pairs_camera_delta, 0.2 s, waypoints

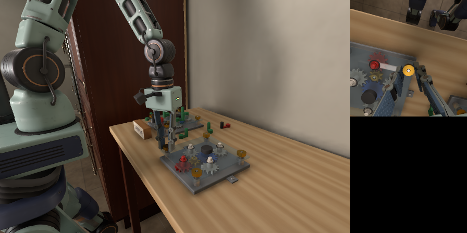R -28 87 582, 5 94 33, -86 -13 49, 25. Base. Camera 332, -4 -95 -32

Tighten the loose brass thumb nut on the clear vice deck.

position x=+0 y=-3 z=+1 rotation rx=+0.8 ry=+18.9 rz=+6.5 grip=+10 | base forward=+0 left=+0 turn_left=+0.0
